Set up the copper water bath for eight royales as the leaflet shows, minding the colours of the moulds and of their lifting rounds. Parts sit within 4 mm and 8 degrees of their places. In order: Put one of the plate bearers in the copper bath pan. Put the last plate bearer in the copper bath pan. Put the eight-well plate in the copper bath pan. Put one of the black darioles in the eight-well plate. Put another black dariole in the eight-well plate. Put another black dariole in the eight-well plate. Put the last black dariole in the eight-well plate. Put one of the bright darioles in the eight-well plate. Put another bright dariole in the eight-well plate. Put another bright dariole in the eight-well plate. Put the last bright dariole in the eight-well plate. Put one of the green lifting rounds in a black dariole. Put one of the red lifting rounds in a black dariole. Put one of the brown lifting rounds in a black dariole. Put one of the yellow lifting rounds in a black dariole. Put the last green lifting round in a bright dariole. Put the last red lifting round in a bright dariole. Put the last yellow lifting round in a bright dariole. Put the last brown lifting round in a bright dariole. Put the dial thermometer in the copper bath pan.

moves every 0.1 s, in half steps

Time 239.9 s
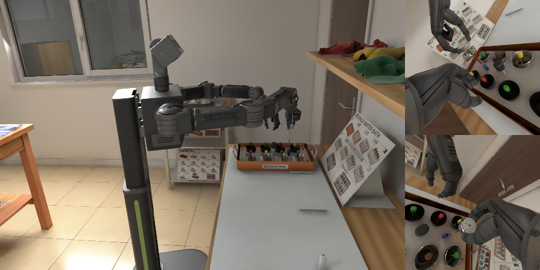C520 R601619607501600498554501584033t513516605i520562606m505561605r491535547l482535543e540577531 L583630635500600499421501561026t513480605i520441605m506441606r492467555l482467550e498585683

R493512496498500499500
R493512496
R495512497
R497510498t502513497i498493498m500495498
R497510498
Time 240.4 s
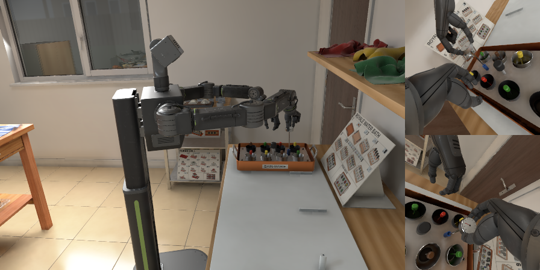C520 R600622607501600498554502584033t513516605i520562605m505561605r491535547l482535543e540577530 L583630635500600499421501561026t513480605i520441605m506441606r492467555l482467550e498585683

R497508498
R497508498
R497508498
R497508498
R497508498
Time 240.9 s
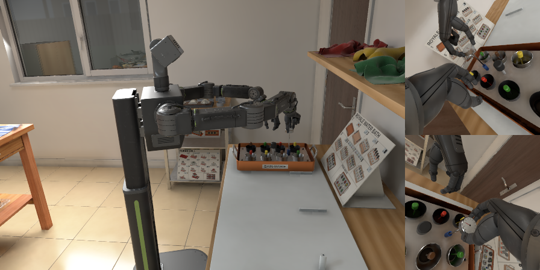C520 R600624607501600498554501584033t514516604i519562605m505561605r491535547l482535543e540579530 L583630635500600499421501561026t513480605i520441605m506441606r492467555l482467550e498585683

R498506496
R498504496
R498504496
Rt500513498m500495499
hold
